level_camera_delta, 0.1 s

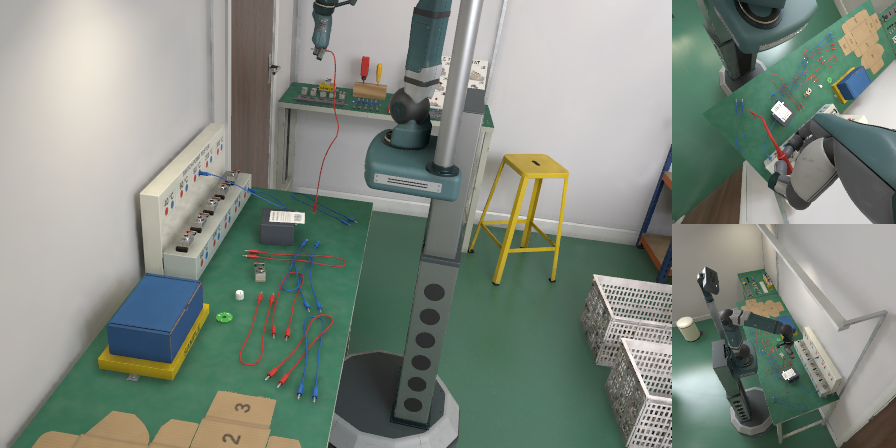R -16 440 1971, -10 72 69, -10 68 -73, 0, tips 20 36 106, 19 57 107, 7 45 63. Base. Camera 1824, 4 47 88, 100 -8 0

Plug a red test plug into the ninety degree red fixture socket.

R500500500t501512494i503489492m500500499 B500500500
